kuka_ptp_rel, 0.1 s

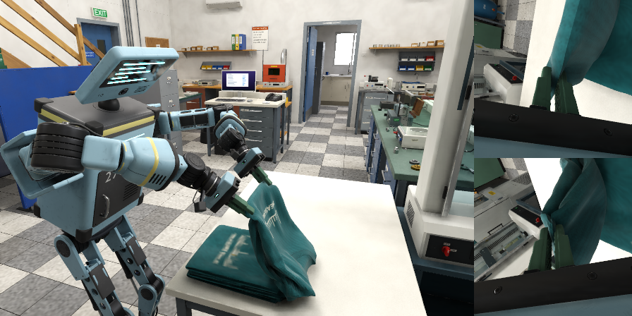R joints 133 31 -123 105 -131 40 3, 624 -105 275, 74 26 -62, -64 -1 -77, 6. L joints 115 37 -100 105 46 -55 -10, 621 104 275, 75 -24 -62, -64 -1 -77, 7. Torso joints 469. Base. Camera 868 -827 696, -34 88 -32, 93 36 -1

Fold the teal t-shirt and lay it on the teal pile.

R: PTP_REL {A1 -0.89, A2 0.42, A3 0.32, A4 1.75, A5 -2.37, A6 1.74, A7 1.83}
R: GRIP(0.0)
L: PTP_REL {A1 -0.77, A2 0.34, A3 -0.21, A4 1.73, A5 -2.02, A6 -1.11, A7 1.69}
L: GRIP(0.0)
